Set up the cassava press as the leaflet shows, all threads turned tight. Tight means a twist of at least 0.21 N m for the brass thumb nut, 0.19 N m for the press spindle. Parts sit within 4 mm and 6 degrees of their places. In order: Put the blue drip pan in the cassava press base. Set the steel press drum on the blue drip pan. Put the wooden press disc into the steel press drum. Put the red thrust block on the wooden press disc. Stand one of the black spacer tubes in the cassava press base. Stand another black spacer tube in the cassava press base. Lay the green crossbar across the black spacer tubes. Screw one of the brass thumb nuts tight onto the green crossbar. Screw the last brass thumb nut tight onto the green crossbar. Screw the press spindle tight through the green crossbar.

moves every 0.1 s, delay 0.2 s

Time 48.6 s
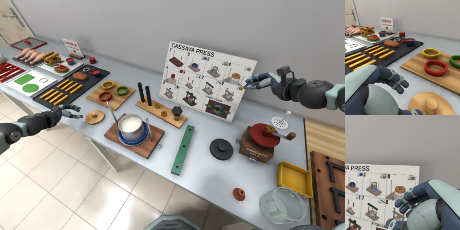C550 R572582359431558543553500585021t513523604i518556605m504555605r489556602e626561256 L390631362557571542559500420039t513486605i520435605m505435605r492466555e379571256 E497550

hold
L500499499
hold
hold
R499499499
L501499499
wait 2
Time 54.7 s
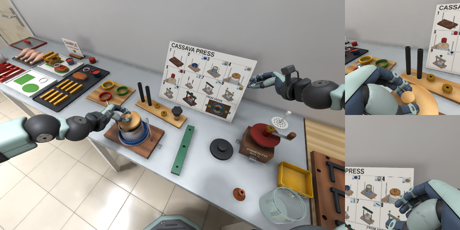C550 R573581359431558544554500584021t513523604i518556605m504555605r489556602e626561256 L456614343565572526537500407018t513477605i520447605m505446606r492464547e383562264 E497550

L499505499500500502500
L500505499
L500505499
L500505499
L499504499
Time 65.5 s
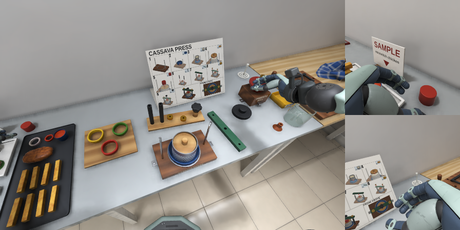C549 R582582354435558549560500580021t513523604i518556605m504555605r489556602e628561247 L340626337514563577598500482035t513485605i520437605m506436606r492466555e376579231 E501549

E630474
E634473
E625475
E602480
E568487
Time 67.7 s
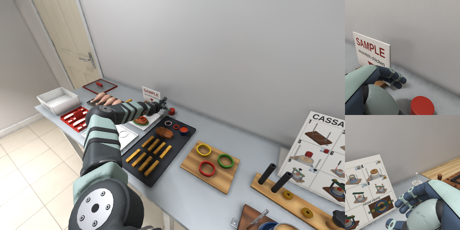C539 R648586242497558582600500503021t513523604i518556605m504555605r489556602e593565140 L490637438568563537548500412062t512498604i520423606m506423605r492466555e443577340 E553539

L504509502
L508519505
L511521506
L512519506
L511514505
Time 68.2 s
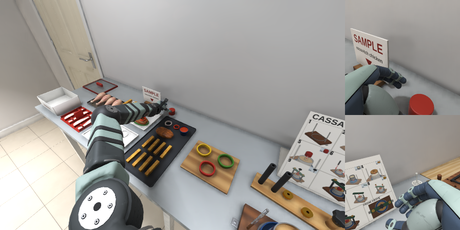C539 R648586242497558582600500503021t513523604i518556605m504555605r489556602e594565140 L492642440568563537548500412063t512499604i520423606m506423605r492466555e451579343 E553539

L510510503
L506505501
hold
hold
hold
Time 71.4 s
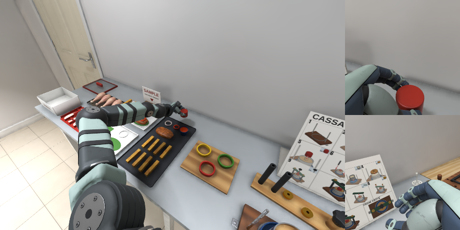C539 R648586242497558582600500503021t513523604i518556605m504555605r489556602e594565140 L518628413577563510512500401037t512485604i519435606m505436605r492465548e435577336 E553539

L524486460500512500500
L524485459500512500500
L524484459500512500500
L523485462500511500500
L523486464500510500500
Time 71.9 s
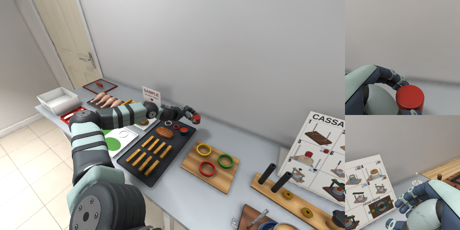C539 R648586242497558582600500503021t513523604i518556605m504555605r489556602e594565140 L532620390577563492489501401037t512485604i519435606m505436605r492464548e433577335 E553539

L518488472499508500500
L512491480499506499500
L505495489500503499500
hold
hold
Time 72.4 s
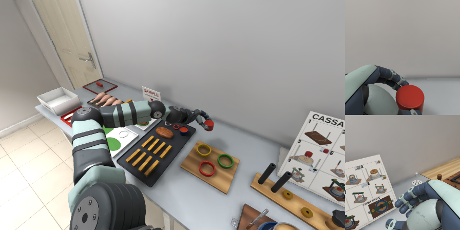C539 R648586242497558582600500503021t513523604i518556605m504555605r489556602e593565140 L542615375575563480474500403037t512485604i519435606m505436605r492464548e434575336 E553539

Lt503483496r500499499
hold
B499495504
B497487512
B495477521
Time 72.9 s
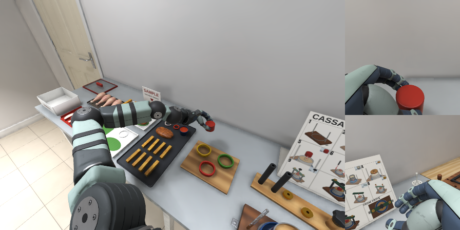C539 R648586242497558582600500503021t513523604i518556605m504555605r489556602e594565140 L542615375575563480474500403037t513486604i519435606m505436605r492463547e434575335 E553539

B493468529
B492459537
B491452543
B490446549
B490442553
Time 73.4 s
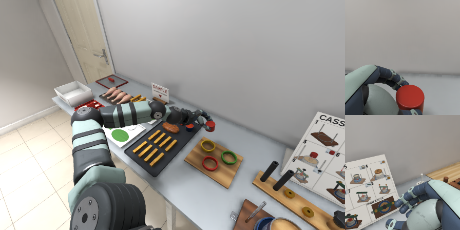C539 R649585242497558582600500503021t513523604i518556605m504555605r489556602e597565139 L543614374575563480474500403037t513486604i519435606m505436605r492463547e434575332 E553539

B489438557
B489434560
B489433561
B489434560
B488435559
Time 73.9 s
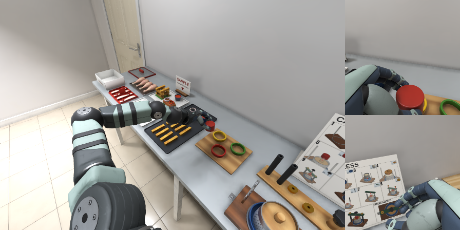C539 R648585242497558582600500503021t513523604i518556605m504555605r489556602e598565139 L542615375575563480474500403037t513486604i519435606m505436605r492463547e434575331 E553539

B489440555
B490444551
B491448547
B492455541
B493463534
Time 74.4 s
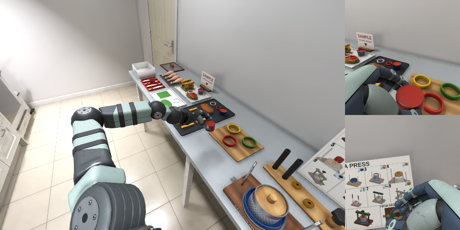C539 R648586243497558582600500503021t513523604i518556605m504555605r489556602e596565140 L542614375575563480474500403037t513486604i519435606m505436605r492463547e434575333 E553539

B494471526
B495480518
B497490510
hold
hold
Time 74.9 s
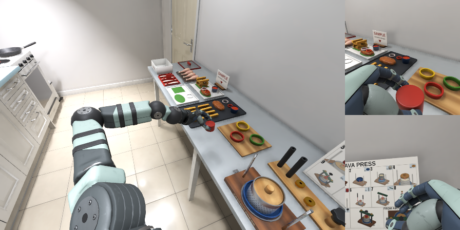C539 R648586243497558582600500503021t513523604i518556605m504555605r489556602e593565142 L542614375575563480474500403037t513486604i519435606m505436605r492463547e434575337 E553539

Lt501483497
hold
hold
E498500
E483503
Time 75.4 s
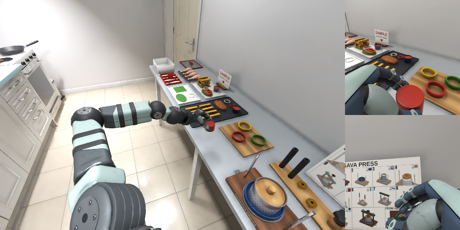C539 R648586242497558581600500503021t513523604i518556605m504555605r489556602e594565140 L542615375575563480474500403037t512486604i519436606m505436605r492463547e434575336 E553539

E456508
E421515
E391521
E370525
E362527
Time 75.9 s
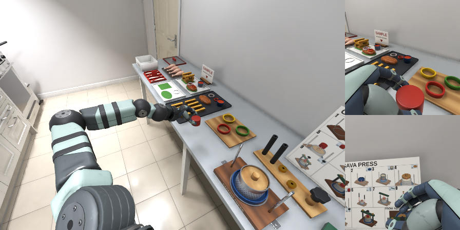C541 R642585274480558579597500525021t513523604i518556605m504555605r489556602e610564162 L510614380578563496495500400037t512486604i519436606m505437605r492463547e413574319 E540542

E368525
E388521
E420515
hold
hold
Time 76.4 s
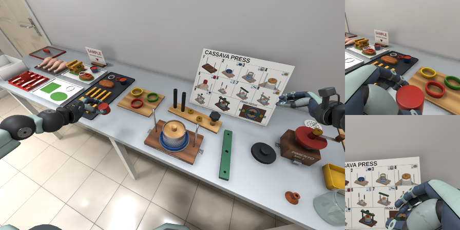C549 R582582354434558548559500581021t513523604i518556605m504555605r489556602e628562248 L412611353562563547560500420037t512486604i519436606m505437605r492463547e376572244 E501549

hold
hold
hold
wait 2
L511495500
L523490502
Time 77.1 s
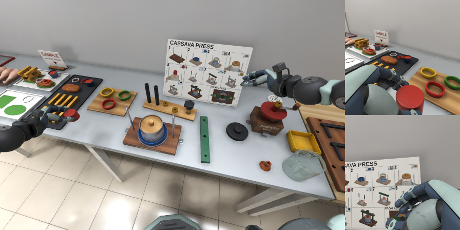C550 R568582362429558541550500586021t513523604i518556605m504555605r489556602e625561261 L399611343557563553568500427037t512486604i519436606m505437605r492463547e375571231 E495550

L535485504
L542482505
L546480505
L546480505
L547479504
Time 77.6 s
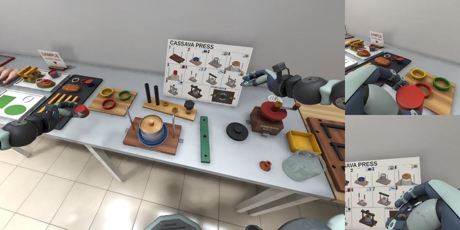C550 R568582362429558541550500586021t513523604i518556605m504555605r489556602e625561261 L415604345557563553568500427037t512486604i519436606m505437605r492463547e376564240 E495550

L546480503
L546479503
L546481503
L547484501
L548487500e535472535
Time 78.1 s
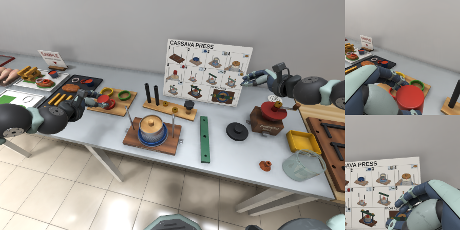C550 R568582362429558541550500586021t513523604i518556605m504555605r489556602e625561261 L441594348557563553568501427037t512486604i519436606m505437605r492463547e386546259 E495550

L548494498
L547504496
L542516493
L535527490
L525535488
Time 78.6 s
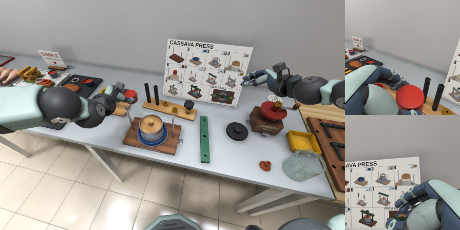C550 R568582362429558541550500586021t513523604i518556605m504555605r489556602e625561261 L466591348556563553568501427037t512486604i519436606m505437605r492463547e408533278 E495550

L516537488500501499500
L509531490
L505522493
L502511495t503482496
hold
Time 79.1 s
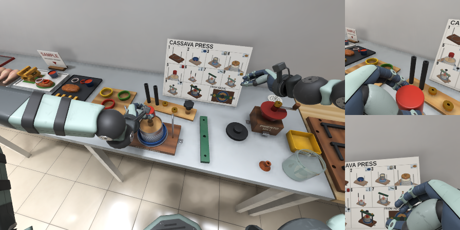C550 R568582362429558541550500586021t513523604i518556605m504555605r489556602e625561261 L478610344557563553568500426037t512486604i519436606m505437605r492463547e421538290 E495550

hold
hold
hold
hold
hold
L498499499
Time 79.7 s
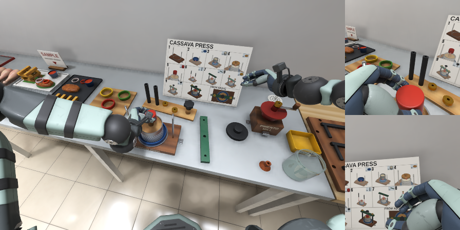C550 R568582362429558541550500586021t513523604i518556605m504555605r489556602e625561261 L478611343557563553568500426037t513486604i519436606m505437605r492463547e422539290 E495550

hold
L498499498
hold
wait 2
L499500497500500501500
L499501497500500502500
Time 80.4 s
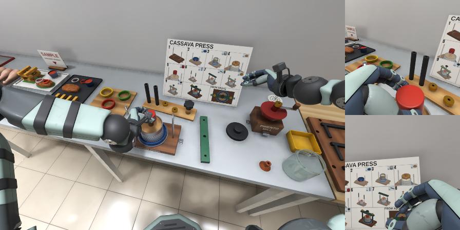C550 R568582362429558541550500586021t513523604i518556605m504555605r489556602e625561261 L477611343557563553568500426037t513486604i519436606m505437605r492463547e421539290 E495550

L499501497500500503500
L498501497e504503503
L498501496500500502500e503503503
L498502497500500502500
L499504497
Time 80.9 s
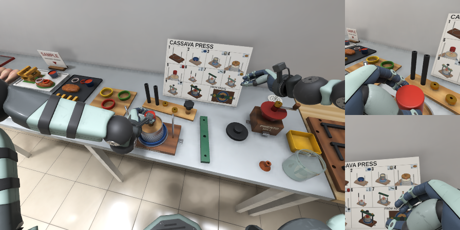C550 R568582362429558541550500586021t513523604i518556605m504555605r489556602e625561261 L477613343555565552568503426037t513486604i519436606m505437605r492463547e423539291 E495550

L499505498
L499505498
L500504498t501483496
L500504498
L499504499
